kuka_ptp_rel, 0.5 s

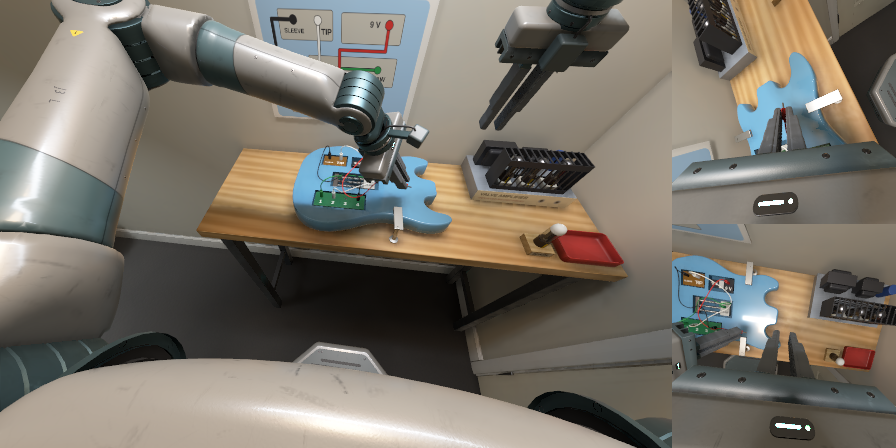R joints 107 46 -79 110 -82 103 -115, 583 -244 283, 21 0 -98, 0 -100 0, 17. L joints 104 19 -103 117 74 -52 -3, 553 -103 134, 28 -47 -83, -88 22 -42, 8. Torso joints 664. Base. Camera 128 8 528, 57 7 -82, 12 -99 0

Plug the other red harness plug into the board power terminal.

R: PTP_REL {A1 -0.54, A2 0.19, A3 -0.21, A4 0.47, A5 -0.48, A6 -0.48, A7 0.15}
L: PTP_REL {A1 9.74, A2 -4.59, A3 -7.59, A4 7.49, A5 -3.94, A6 -12.37, A7 -9.57}
L: GRIP(0.0)
SET_torso({t1 6.2})
